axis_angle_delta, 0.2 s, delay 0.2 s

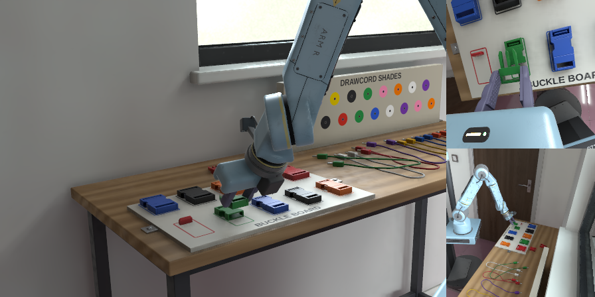R 506 7 856, 58 -22 -79, -36 -93 0, 33. Base. Camera -1 738 1160, 58 -78 -24, -80 -60 -3

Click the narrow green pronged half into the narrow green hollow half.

position: -3.3 0.3 -1.3; rotation: -0.14 0.28 0.95 1.0; gripper: 2.3
base: 0.0 0.0 0.0
